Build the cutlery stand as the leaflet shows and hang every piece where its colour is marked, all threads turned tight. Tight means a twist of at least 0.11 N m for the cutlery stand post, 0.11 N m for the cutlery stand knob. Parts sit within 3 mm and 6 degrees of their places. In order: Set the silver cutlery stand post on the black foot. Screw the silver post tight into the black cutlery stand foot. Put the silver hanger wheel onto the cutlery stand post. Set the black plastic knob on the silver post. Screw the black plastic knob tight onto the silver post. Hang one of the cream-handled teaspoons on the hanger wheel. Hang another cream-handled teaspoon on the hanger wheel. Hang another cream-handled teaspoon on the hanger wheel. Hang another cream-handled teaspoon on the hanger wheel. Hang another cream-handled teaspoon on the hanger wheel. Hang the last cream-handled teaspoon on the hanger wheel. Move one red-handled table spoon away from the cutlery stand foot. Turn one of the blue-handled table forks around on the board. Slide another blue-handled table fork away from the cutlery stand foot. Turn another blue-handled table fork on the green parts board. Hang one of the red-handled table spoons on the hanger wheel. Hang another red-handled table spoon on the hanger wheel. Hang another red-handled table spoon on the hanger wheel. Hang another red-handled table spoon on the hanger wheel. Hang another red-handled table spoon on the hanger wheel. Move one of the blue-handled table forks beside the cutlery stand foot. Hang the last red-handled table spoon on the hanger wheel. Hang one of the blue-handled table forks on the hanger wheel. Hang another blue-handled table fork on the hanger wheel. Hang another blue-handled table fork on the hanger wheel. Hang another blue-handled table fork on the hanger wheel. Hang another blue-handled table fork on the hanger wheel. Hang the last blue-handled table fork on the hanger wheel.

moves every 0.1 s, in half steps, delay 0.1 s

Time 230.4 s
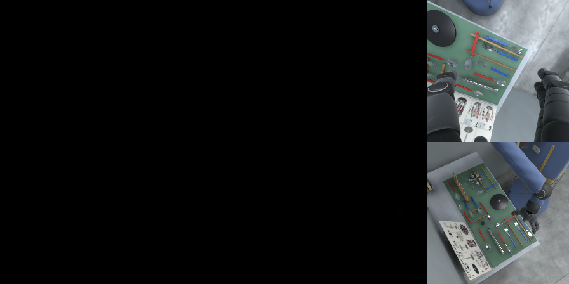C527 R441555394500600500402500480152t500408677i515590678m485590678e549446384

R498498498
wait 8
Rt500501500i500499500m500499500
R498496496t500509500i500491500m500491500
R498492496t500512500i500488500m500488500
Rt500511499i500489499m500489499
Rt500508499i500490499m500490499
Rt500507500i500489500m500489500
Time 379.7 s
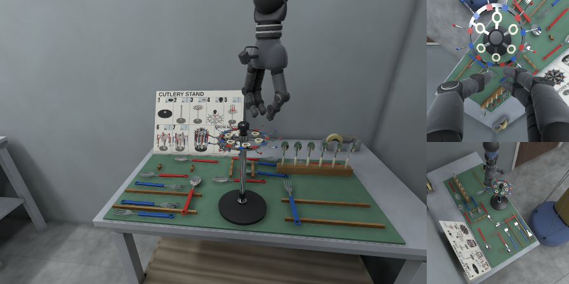C527 R532548395499600500451499587017t500478676i515518677m485517677e600426319

R575556581500546497500t500496502i500504502m500504502e484536532
R569562583502548499500t500499501m500503501e480538537
R559568583503548498500i500503501
R547574580503546498500
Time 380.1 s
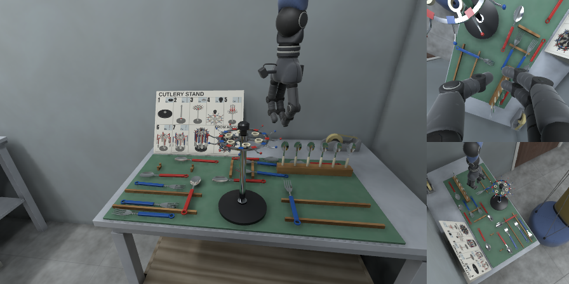C527 R550561414499600499482501598017t500479676i515518678m485518678e596433326

R533574568503540498500
R518568549503528498500
R507554527503518498500e477536527
R500534510
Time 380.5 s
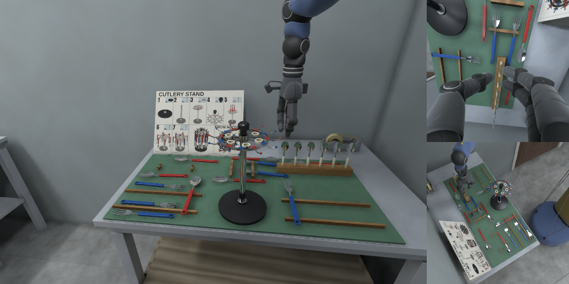C527 R558577428499600499511502599018t500479676i515519678m485520678e589443336

R497514500
hold
hold
hold
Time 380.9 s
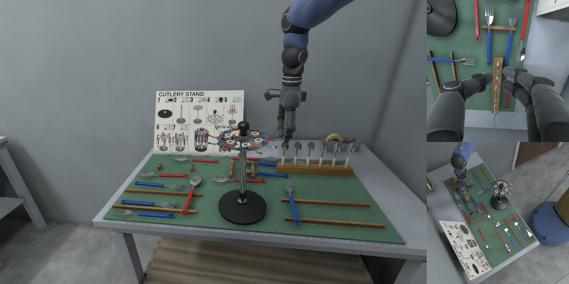C527 R559582430500600500514500599018t500479676i515519678m485520678e588446338

R497506500
R496514501
R494524499
R496530498
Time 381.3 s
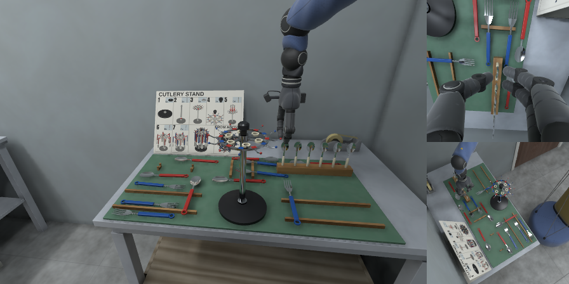C527 R558584430500600500514500599018t500479676i515519678m485520678e588447338

R499526498
R497518500
R496506498
hold
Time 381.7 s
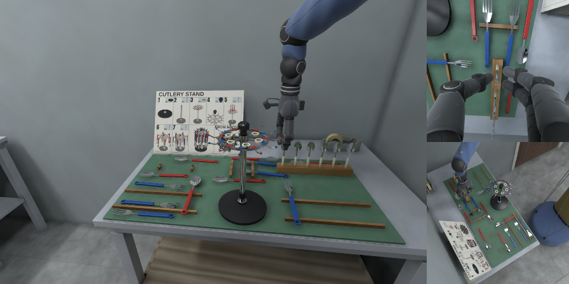C527 R558590430500600500514500599018t500479676i515519678m485520678e586451339

hold
Rt500503500i500496500m500496500
Rt500504500i500495500m500495500
Ri500495500m500495500
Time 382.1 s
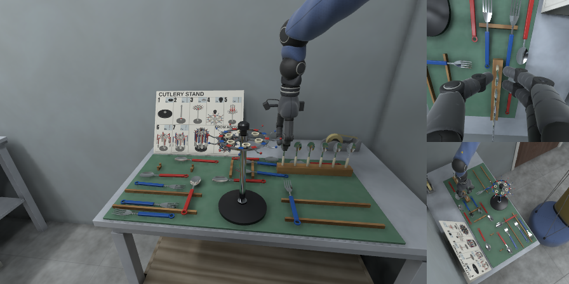C527 R558590430500600500514500599017t500480676i515519678m485519678e587451339

Rt500504500i500495500m500495500
Rt500504500i500495500m500495500
Ri500495500m500495500
Rt500504501i500495500m500495500
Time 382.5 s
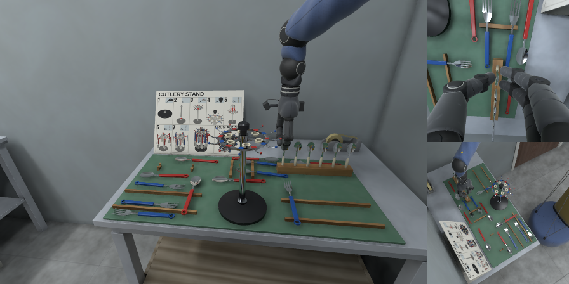C527 R558590430500600500514500599005t500485676i515513678m485513678e587451339

Rt500504501i500495500m500495500
Rt500504500i500497500
R497486500t500502499i500498499m500498499
R497474500t500507496i500495497m500495497
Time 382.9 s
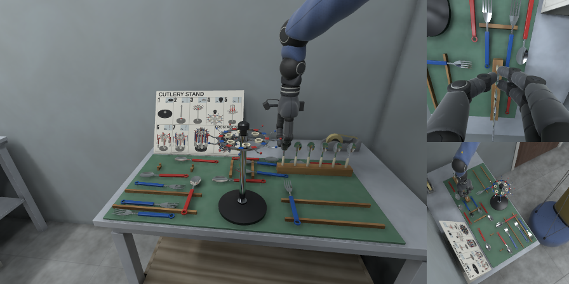C527 R558590430500600500514500599000t500488677i515508679m485508679e587451339

R499460498t500512494i500491495m500491495e501482502
R498450497t500512494i500490496m500491496e503478500
R496454498t500512494m500491496e501482502
R498468497
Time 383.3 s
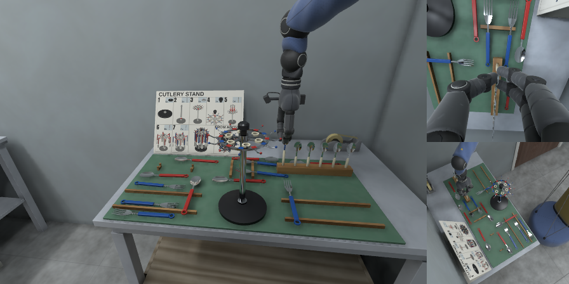C527 R558583430500600500514500599000t500490676i515507677m485507677e588446338

R499484498
hold
hold
hold
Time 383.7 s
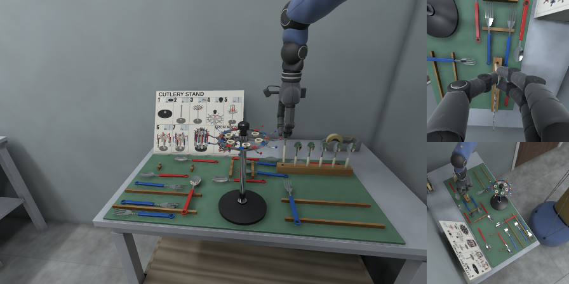C527 R558579430500600500514500599000t500490676i515507678m485507677e588444337

R492478496
R484458495500498500500
R470432493500494500500
R453412490500492500500e502460499
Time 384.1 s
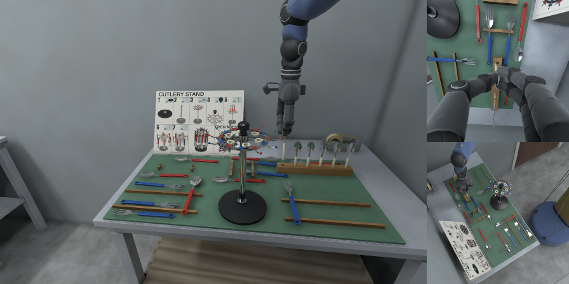C527 R557575430500600500513500599000t500490676i515507678m485507677e589443337

R439394485500490500500e502448499
R430388480500488503500e499448498
R425386473500488503500
R424392464498488501500
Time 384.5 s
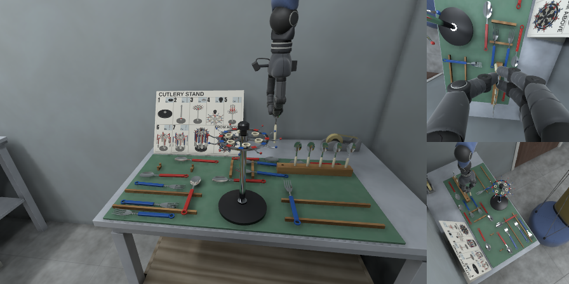C527 R545554427499600502506499600000t500490676i515507678m485507677e591431334

R423394457497488502500
R424398447498486504500e500456490
R426410433498486504500e507458480
R430422422498488501500e507464480
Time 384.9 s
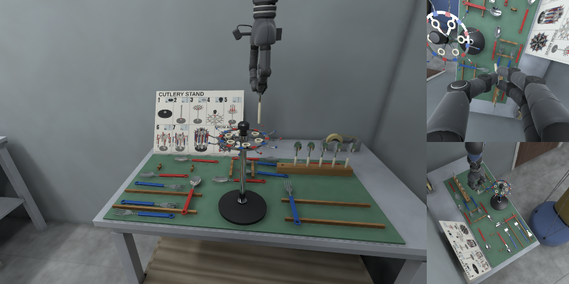C527 R529532418498600502497498600000t500490676i515507678m485507677e592422331

R439446414498488501500e507448475
R449470414497490502500e503432473
R464498427497492502500e502444476
R478520447497494502500e503468483
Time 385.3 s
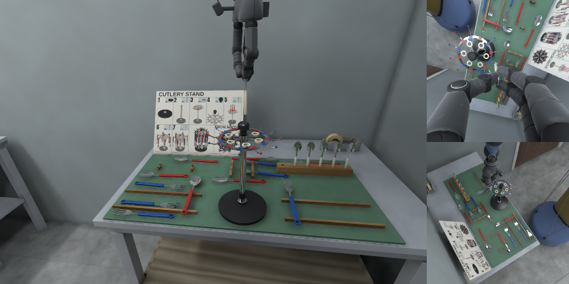C527 R517520401497600502488497599000t500490676i515507678m485507677e593410326

R490526473e504492492
R496520491t500511495i500490495
R498510497
hold
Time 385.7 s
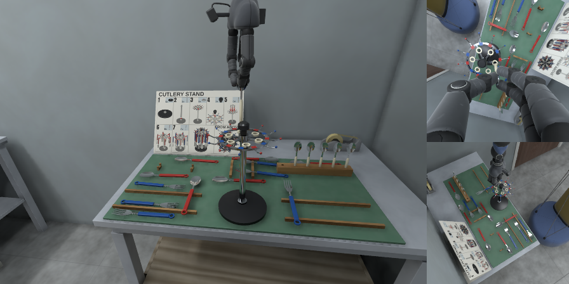C527 R514525394496600501485498599000t500490676i515507678m485507677e592406324

hold
hold
hold
hold
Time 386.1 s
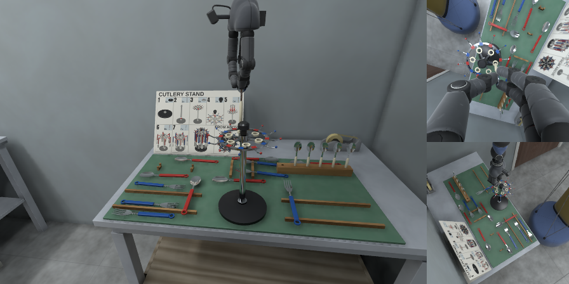C527 R514526394496600501485499599000t500490676i515506677m485507677e593406324

R497500500
R496502498
R495502496
R495502496500500497500
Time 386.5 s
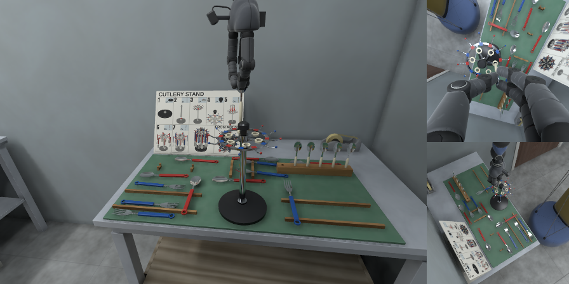C527 R514526394496600501485499599000t500490676i515506677m485507677e593406325

R496502498
R496504498
R496506498
R498508497
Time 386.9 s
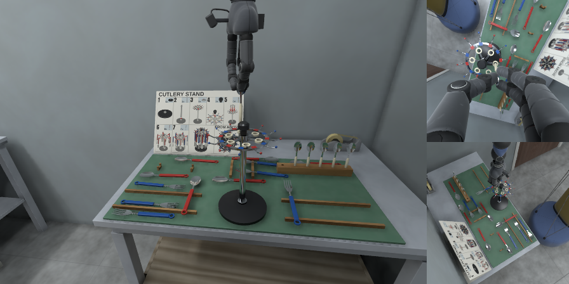C527 R514527394497600501485499599000t500490676i515506677m485507677e592407326

R498508497
R498506497
R496504498
hold
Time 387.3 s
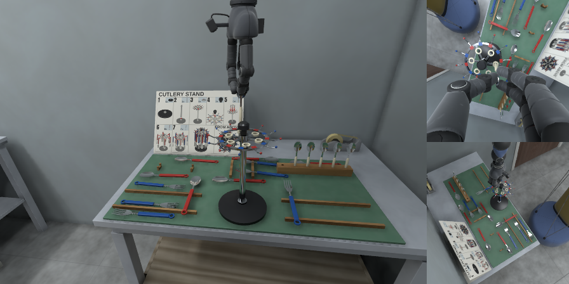C527 R514530394497600501485499599000t500490676i515506677m485507677e592408326

hold
hold
R499504498
R497512500497498500500
R494516499497494500500
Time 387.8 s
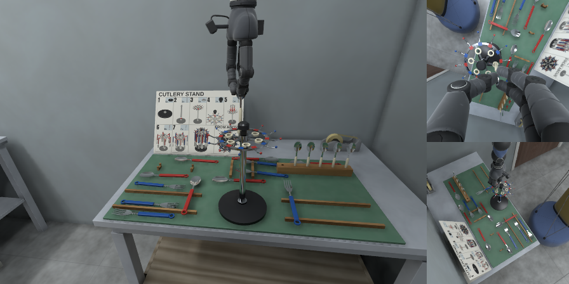C527 R514531394497600501485499599000t500490676i515506677m485507677e592408326

R491518502497488500500
R487516500497478500500e485504521
R483514497497470500500e485498521
R481510494497464500500
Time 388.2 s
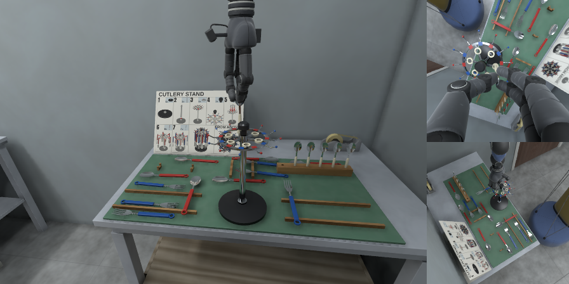C527 R512535394498600498476502597000t500490676i515507677m485507677e590410330

R480510493497460500500
R481508491499460498500
R481508491499458498500
R480508490497458500500e483498520
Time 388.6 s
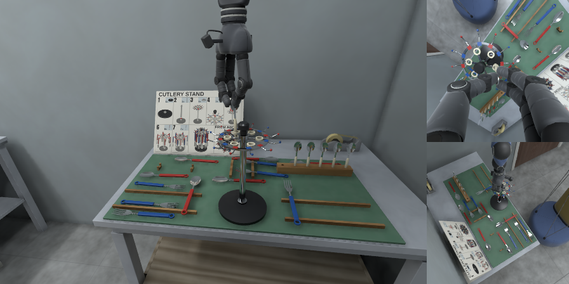C527 R509538393499600496449503586000t500490676i515506677m485507677e586409335

R480508487497458500500e481494519
R482506486499458498500
R484506485499458498500
R485508484499460498500
